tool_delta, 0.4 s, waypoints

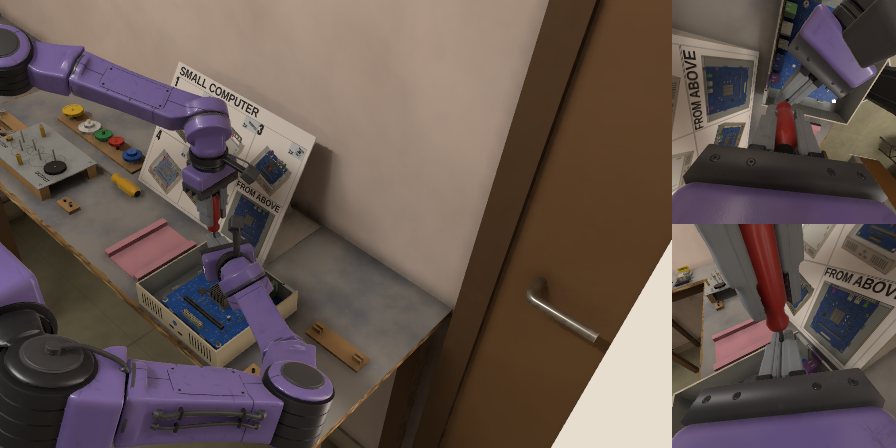R -170 885 942, -39 32 86, 91 0 42, 5. L -171 816 943, 1 100 0, -60 1 -80, 24. Base. Camera 974, 5 66 75, 100 -8 0

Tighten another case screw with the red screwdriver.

R500500500500501501502 L499501501499500626488 B500500500
